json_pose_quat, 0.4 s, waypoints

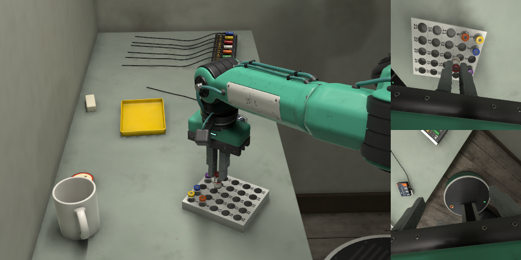R 538 46 304, 0 0 -100, 0 -100 0, 110. L 291 550 75, 1 0 -100, 97 22 1, 12. Camera -276 1202 759, 57 -60 -56, -72 -69 -1
{"right": {"position": [0.538, 0.046, 0.304], "rotation": [0.001, 1.000, 0.001, -0.001], "gripper": 0.110}, "left": {"position": [0.291, 0.550, 0.075], "rotation": [0.002, 0.624, 0.782, 0.001], "gripper": 0.012}}

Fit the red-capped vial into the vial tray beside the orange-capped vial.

{"right": {"position": [0.538, 0.045, 0.304], "rotation": [0.001, 1.000, 0.000, -0.001]}, "left": {"position": [0.252, 0.540, 0.068], "gripper": 0.009}}
